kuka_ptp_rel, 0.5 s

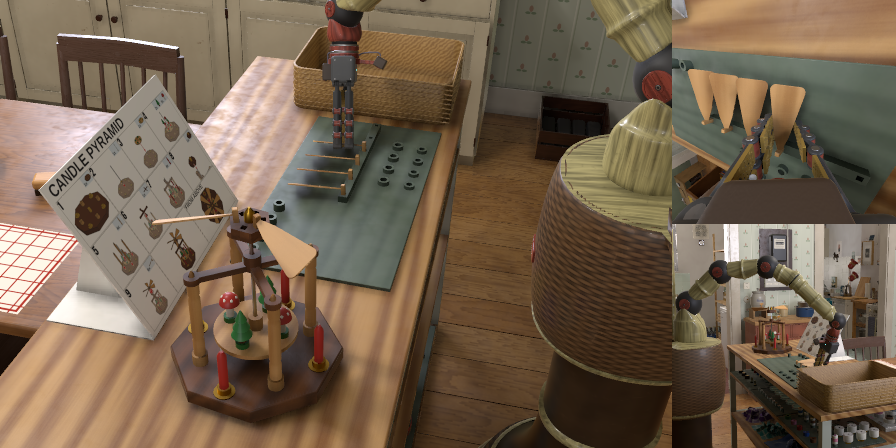R joints 30 47 27 59 19 66 -49, 631 -250 41, -11 40 -91, 12 -90 -42, 32. Torso joints 310. Base. Camera 308 1301 907, 17 -80 -57, -97 -22 2

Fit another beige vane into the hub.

PTP_REL {A1 0.31, A2 -3.06, A3 1.65, A4 2.51, A5 1.58, A6 -3.41, A7 -2.83}
GRIP(0.5)
